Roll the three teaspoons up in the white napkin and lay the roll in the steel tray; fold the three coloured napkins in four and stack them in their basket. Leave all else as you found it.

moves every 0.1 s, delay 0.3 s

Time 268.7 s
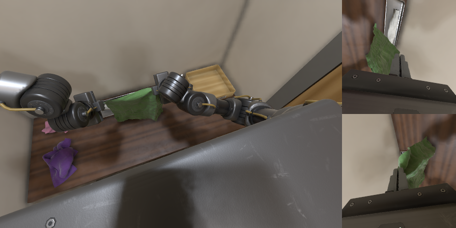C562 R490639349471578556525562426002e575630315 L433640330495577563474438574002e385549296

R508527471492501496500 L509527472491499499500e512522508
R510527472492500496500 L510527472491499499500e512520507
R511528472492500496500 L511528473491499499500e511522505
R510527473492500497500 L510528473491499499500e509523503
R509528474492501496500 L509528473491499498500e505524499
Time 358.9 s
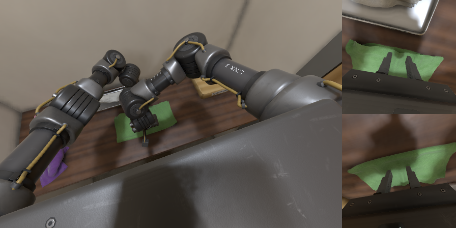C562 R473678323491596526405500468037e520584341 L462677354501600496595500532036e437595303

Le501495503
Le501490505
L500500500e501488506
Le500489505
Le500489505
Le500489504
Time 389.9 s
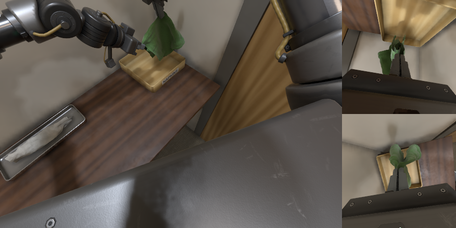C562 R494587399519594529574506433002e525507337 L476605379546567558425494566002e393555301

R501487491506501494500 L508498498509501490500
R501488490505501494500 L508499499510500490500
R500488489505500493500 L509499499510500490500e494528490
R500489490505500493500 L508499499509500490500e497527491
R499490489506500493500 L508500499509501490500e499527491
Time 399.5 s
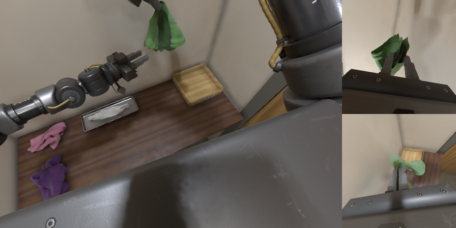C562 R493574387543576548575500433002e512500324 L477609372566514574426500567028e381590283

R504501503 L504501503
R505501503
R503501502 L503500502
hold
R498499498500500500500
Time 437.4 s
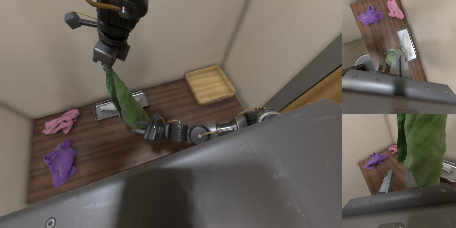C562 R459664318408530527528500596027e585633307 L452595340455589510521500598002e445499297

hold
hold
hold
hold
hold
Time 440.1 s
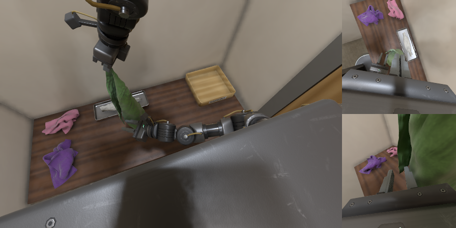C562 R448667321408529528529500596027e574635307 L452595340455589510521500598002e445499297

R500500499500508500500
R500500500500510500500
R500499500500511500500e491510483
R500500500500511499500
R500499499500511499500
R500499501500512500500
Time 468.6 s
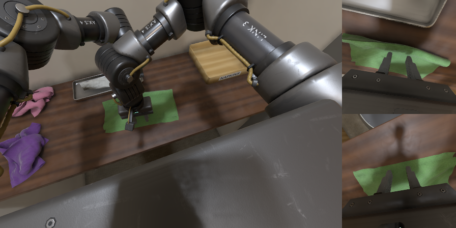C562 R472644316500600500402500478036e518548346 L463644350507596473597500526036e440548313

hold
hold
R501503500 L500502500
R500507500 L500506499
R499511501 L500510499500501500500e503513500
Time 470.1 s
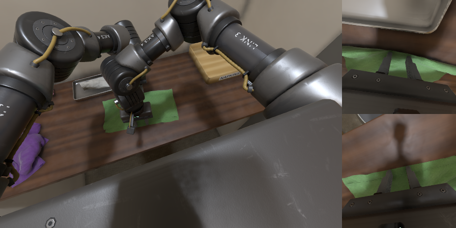C562 R471654316500600500402500479036e517556345 L464653350505596473598501521036e443556313

hold
hold
L499500500
hold
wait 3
R500502500 L500502499
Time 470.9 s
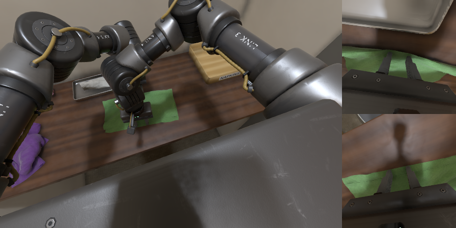C562 R471653317500600500402500479036e517556345 L464653350505596473598501521036e443556313

R500503500 L501503499
R500503500 L501504499
R500503500 L500504499
L500505499
hold
hold
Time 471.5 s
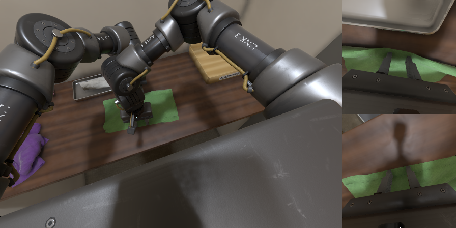C562 R471654317500600500402500479036e516556346 L464653350505596473598501521036e443556314

R500503500499500500497 L500505499499500500497
L500504499
hold
R500503500500500500508 L500504499500500500497
R500503500500500500497
L500503499500500500497
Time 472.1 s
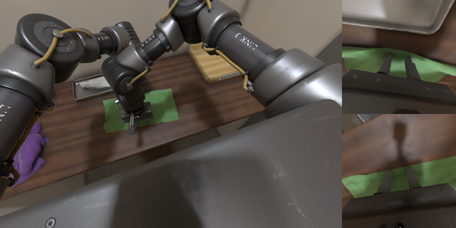C562 R471654317500600500402500479033e516556346 L464653350506596473598500522033e443556314

hold
R500503500500500500497 L500504499499501500497
hold
R500503500500500500497 L500504499499500500497
hold
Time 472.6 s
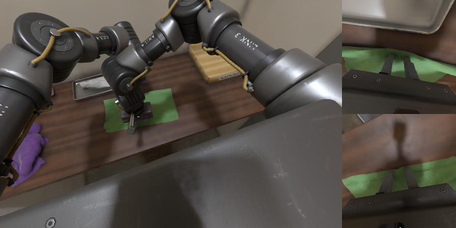C562 R471654317500600500402500479027e516556346 L464653350506596474598500521025e442556314

R500503500499500500497 L499503499500500500497
hold
R500503500500500500497 L500504500500500500497
hold
R500503500500500500497 L500504499499500500497
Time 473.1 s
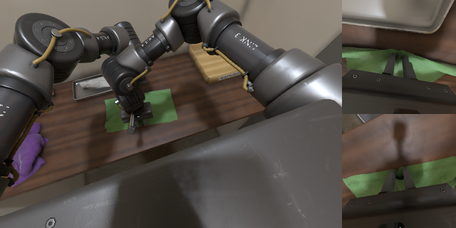C562 R471654317500600500402500479022e517556346 L464653350506596474598500521020e442556314

hold
R500503500499500500497 L500504499499500500497
hold
R500503500500500500497 L499504499500500500497
hold
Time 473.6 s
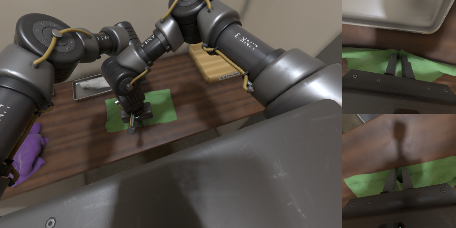C562 R471654317500600500402500479013e516556346 L464653350506596473598500521012e442556314

R500503500500500499497 L499504500500500500497
hold
R500504500499500500497
hold
R500503501 L500504500
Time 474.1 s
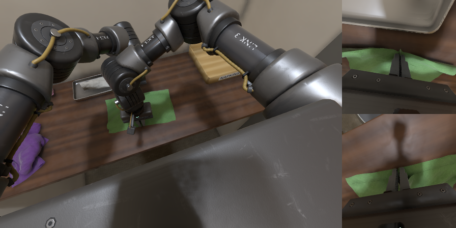C562 R471654317500600500402500479002e516556346 L464653350506596473598500521002e442556314

L500504500500500501496
hold
hold
L500504500499500500508
hold
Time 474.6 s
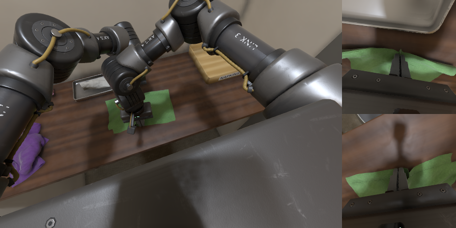C562 R471654317500600500402500479002e517557346 L464653350505596474598500521002e442556314

hold
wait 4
R500501500500500500497 L500501500500500500504
R500497500 L500498500
R500491501 L499492500e497497501
R500486500500500500504 L499487500e496494499
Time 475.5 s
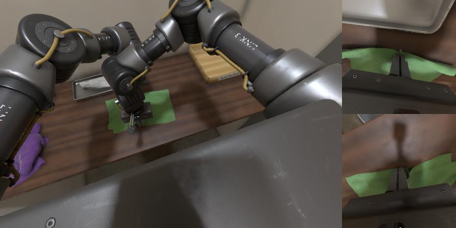C562 R471654317500600500402500479002e517556346 L464653350505596473598501521002e443556314

R500484500 L500484499500500499500e494491501
R500485499 L500484499
R500485500 L500484500
R500486500 L500486500
R499485500 L500485500
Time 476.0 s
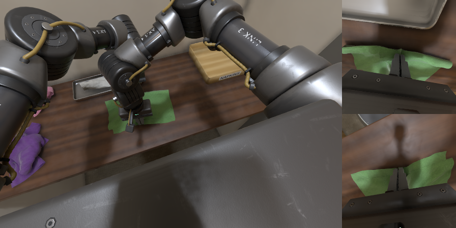C562 R471648317500600500402500479002e517552346 L464647350506596473598500521002e440553314

R500484500 L500485500
R500485499 L500484500
R500485500e500481498 L500485500500501500500
R500488500e496479495 L500487500
R500491500e497483496 L500491500
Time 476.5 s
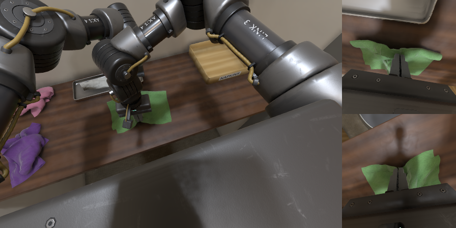C562 R471640317500600500402500479002e518546346 L464640350506596473598500521002e439547313

R500495499
L500499500
R500500500500500500500 L500500500
hold
hold
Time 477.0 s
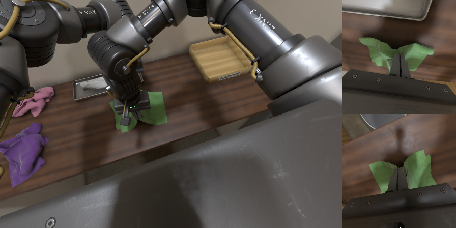C562 R471636316500600500402500479002e518539345 L464636350506596473598500521002e439544313

R500500500
R500499500 L500499500
R500494500500499500500 L500494500500499500500
R500486500 L500486500
R502477501500498500500 L500477500500498500500
R503470501500497500500 L500471500500497500500
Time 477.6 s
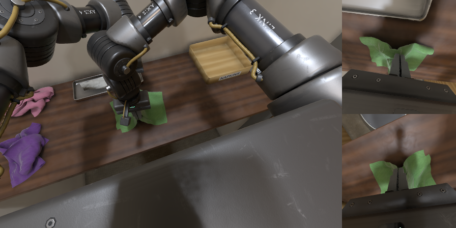C562 R471636316500600500402500479002e517539345 L464635350506596473598500521002e438544313

R504467502500496500500 L500467501500496500500
R506468503500496500500 L501469501499496500500
R509472505499493501500 L501472503499492501500
R511476507498488501500 L502476504498488502500e505484496
R516481510498485502500 L502481504498485502500e504487497
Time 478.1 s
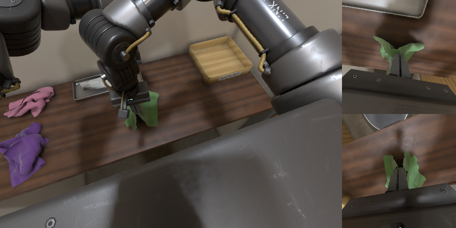C562 R472623317500600500403500474002e522528345 L464622350507596473597500525002e437534312

R519483512499484502500 L502484505498485502500e503490497
R521486515499484502500 L502486506499484501500e502492498
R522487516498484501500 L502487505499483502500
R522489516498483501500 L502489504498483502500
R520490515498483501500 L503490503498484501500e500496499
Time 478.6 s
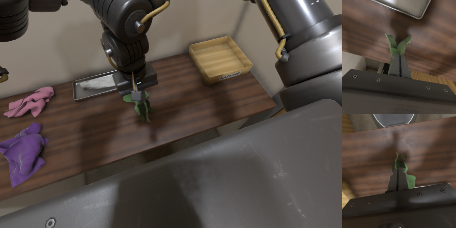C562 R481611323497600497413496450002e536520348 L465611353511596473587504549002e439528310

R518491516498484501500 L504491502498484501500e498496499
R518491516498484501500 L504491501498483501500e494493498
R517492516498484501500 L504492501498483501500
R517492517498484501500e521493499 L504492501498484501500
R516493517498484501500 L505494502498484501500
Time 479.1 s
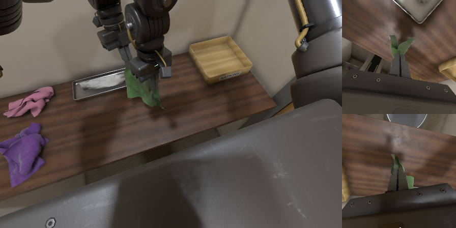C562 R490606330496600493429492430002e551517350 L466606354516595474571507570002e439526310

R515494517498483501500 L506495501497484501500e495498499
R515496517498483500500 L506495501497483500500e492497499
R515496517498484500500 L506495501498484500500e490498499
R514496518498484500500 L506496501498484500500e489499499
R514496518498483500500 L507497500498484500500
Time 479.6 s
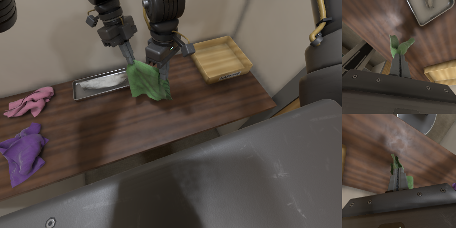C562 R499603339497599488453488413002e560515349 L469603355521595475548512587002e436524309

R514497519498483500500 L508497500498483500500
R513498519498484500500 L509497499498483500500
R512498518498484500500 L509497499497484500500e490501499
R511498518498483500500 L509498499497484500500e489499498
R510498518498483499500 L510498499498484499500e487502499
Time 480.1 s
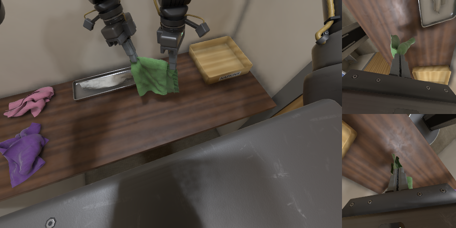C562 R506601348501599484480484403002e564513349 L472601355528594479520515597002e430525309

R510498518498484499500 L511498499498483499500e486507500
R509498519499484499500 L511499499498483499500
R509499519498483499500 L512499500498484499500
R509499519498483499500 L513499500498484499500
R509499518498484499500 L513499500498484499500
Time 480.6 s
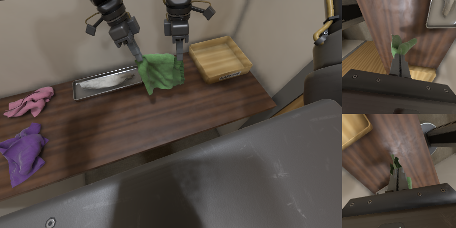C562 R512600358507598481508481402002e562511348 L478600355534593484491519598002e425527309

R508498518498484499500 L514498499498484498500
R507498518499483499500 L514498499498484498500
R506499517499483498500 L514499500498483498500
R506499517499484498500 L515499501498483498500
R506499517498484498500 L516499501498484498500
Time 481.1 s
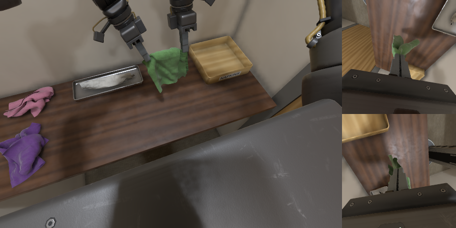C562 R516599367514597480535477409002e554510347 L484599355539592492465523591002e420532309

R505499517498483498500 L516499501499484498500
R505500516499483498500 L517499501499484498500
R504499515499484498500 L516499501499484498500
R503499513499487499500 L514499501499487499500
R502499510499490499500 L511499501499490499500
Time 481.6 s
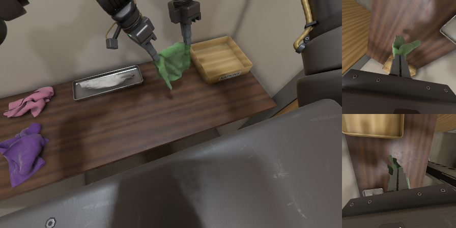C562 R519599376522596483559472424002e544509345 L492599355543590501441527576002e419537310

L506500501
hold
R500500500 L500500500500500500500
hold
hold
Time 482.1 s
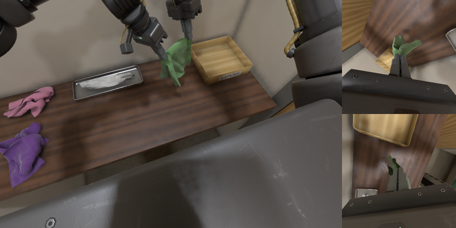C562 R520599381527595486571470436002e539510344 L497599356544589507429530564002e421539310

hold
B501500497
B503500487
B506500472
R502501501 L502500501 B510500456
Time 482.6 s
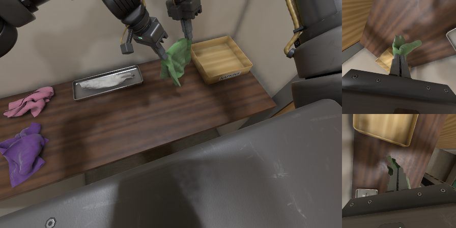C562 R520599381527595486571470436002e539510344 L498599356544590507429530564002e421539311

R504501501 B513499444
L503500501 B515499434
R502500500 L502500500 B516499427
B517499424
B517499425
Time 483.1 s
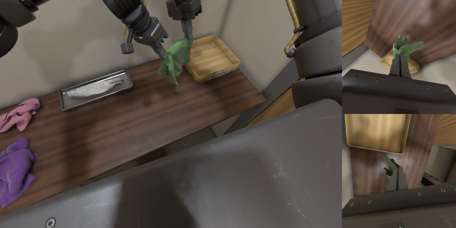C562 R521599381527595486571470436002e543510344 L498599356544589507429530564002e423539314

B516499426
B515499433
B513499443
B511499454
R498499499 L498499499 B507499468
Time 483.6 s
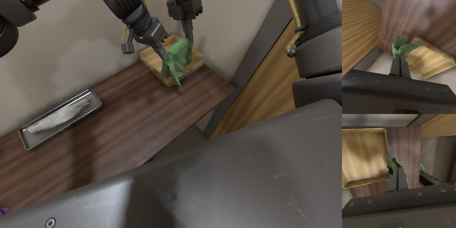C563 R521599381527595486571470436002e542509344 L498599356544590507429530564002e423539313

B504500483
R498499499
R497499499 L497499498
R498499499
hold
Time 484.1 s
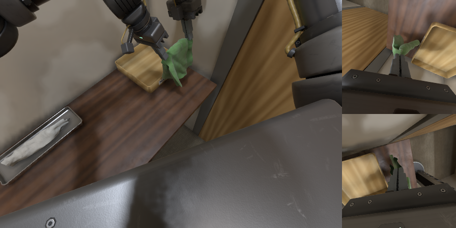C563 R521599381527595486571471436002e539510344 L498599356544590507429530564002e421539310

hold
hold
L501500500
hold
hold
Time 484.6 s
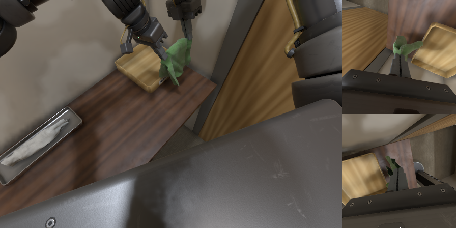C562 R520599381527595486571470436002e539510344 L497599356544590507429530564002e421539310

hold
hold
hold
hold
hold
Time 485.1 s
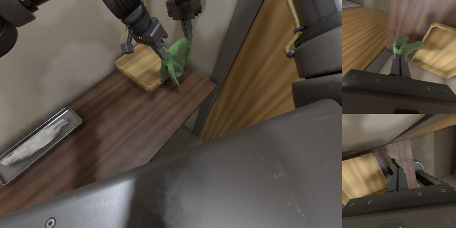C562 R520599381527595486571470436002e539510344 L498599356544590507429530564002e421539311

hold
hold
hold
hold
hold
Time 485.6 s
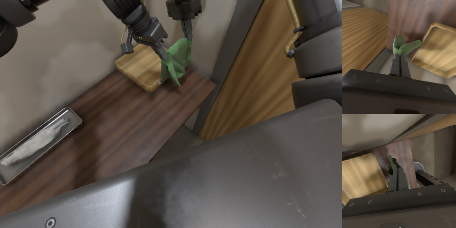C562 R520599381527595486571470436002e539510344 L498599356544590507429530564002e421539311

R500504499 L500504499
R500509499 L501509498499500500500
R500515498499499499500 L501515497
R499518498 L500518497498499500500
R499521498499499500500 L499520497
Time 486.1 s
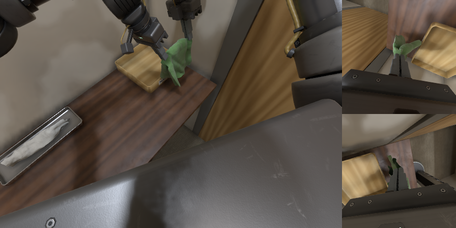C562 R520600381527595486571470436002e539511345 L498600356544590507429530564002e421540311

R498521500500499500500 L498521499498499501500
R496520503 L496520502
R493519505 L494519505500501502500
R491517507501500501500 L490517508
R489516508 L489516509500500502500
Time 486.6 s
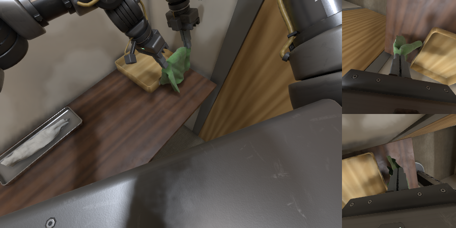C562 R520610381528595485572469438002e538517347 L497609355543590505428531562002e421546311

R489515510502500502500 L488516509501500502500
R488515511503500503500 L489515509502500503500
R487514511503500503500 L487514511502500504500
R486513511503499503500 L487512512502500504500
R486513511503500503500 L486512512502500504500
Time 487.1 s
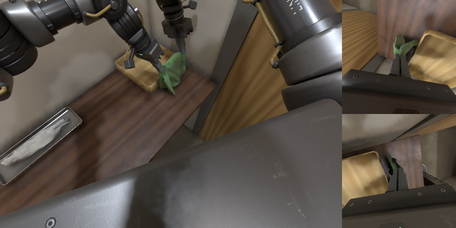C562 R515618385526596487572472437002e533525348 L492618359540591505428528563002e422550312

R486512512503500503500 L486512512502500504500
R486512512503500503500 L486512512502500504500
R486511512503500503500 L486511512502501504500
R486512512503500503500 L485512511503501504500
R486511512504500504500 L486512512503500504500
